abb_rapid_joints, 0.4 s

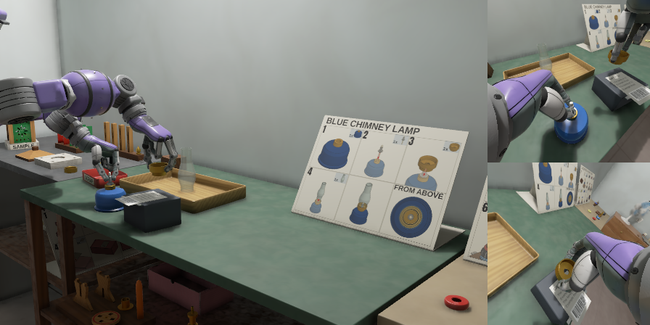R joints 151 36 -112 79 -106 82 -94, 671 -250 152, 2 2 -100, 73 -68 1, 44, tips 15 15 124, 24 74 125, 6 75 125, -11 43 56. L joints 129 21 -91 111 48 -73 121, 546 -101 92, 10 -52 -85, -98 -22 1, 0, tips 16 -35 124, 16 -55 125, 7 -45 63, -10 -43 56. Torso joints 274. Base. Camera 484 -1656 482, 28 93 -22, 96 -29 0
T_ROB_R: MoveAbsJ [150.9,36.0,-111.6,79.4,-106.2,82.5,-93.9], vmax, fine, tool0;
T_ROB_R: g_MoveTo 44.5;
T_ROB_R: Set_thumb [15.4,15.1,124.4];
T_ROB_R: Set_index [23.5,74.0,125.2];
T_ROB_R: Set_middle [6.3,75.1,125.5];
T_ROB_R: Set_ring [-10.7,43.3,55.8];
T_ROB_L: MoveAbsJ [128.6,21.2,-91.3,111.5,47.8,-72.7,121.4], vmax, fine, tool0;
T_ROB_L: g_MoveTo 0.0;
T_ROB_L: Set_thumb [15.6,-35.4,124.1];
T_ROB_L: Set_index [16.3,-55.4,125.1];
T_ROB_L: Set_middle [6.8,-44.5,63.1];
T_ROB_L: Set_ring [-10.0,-42.9,55.7];
Set_torso [274.4];
Set_base [0.0,0.0,0.0];

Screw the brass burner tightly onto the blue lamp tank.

T_ROB_R: g_MoveTo 29.8;
T_ROB_R: Set_thumb [15.6,28.3,122.4];
T_ROB_R: Set_index [22.5,67.0,124.2];
T_ROB_R: Set_middle [6.3,68.2,123.5];
T_ROB_R: Set_ring [-10.7,43.4,55.8];
T_ROB_L: MoveAbsJ [128.4,21.2,-91.4,111.5,47.4,-72.7,121.6], vmax, fine, tool0;
T_ROB_L: Set_thumb [16.6,-46.4,120.1];
T_ROB_L: Set_index [17.3,-46.4,122.1];
T_ROB_L: Set_ring [-10.0,-42.4,56.0];
Set_base [-0.1,-0.1,0.0];
